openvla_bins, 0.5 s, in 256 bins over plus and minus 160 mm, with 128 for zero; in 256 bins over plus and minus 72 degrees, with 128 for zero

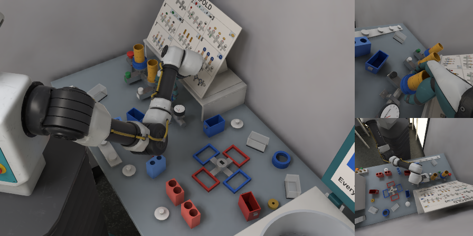R -38 -99 1537, 1 67 74, -70 -52 49, 63, tips 15 8 125, 21 86 126, 4 86 126, -12 87 122, -28 88 109. Base. Camera 1186, 0 -67 -74

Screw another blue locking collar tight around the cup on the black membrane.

129 127 129 128 76 71 167 128 128 128 128 128 128 128 128 128 128 128 128 128 128 128 128 128 128
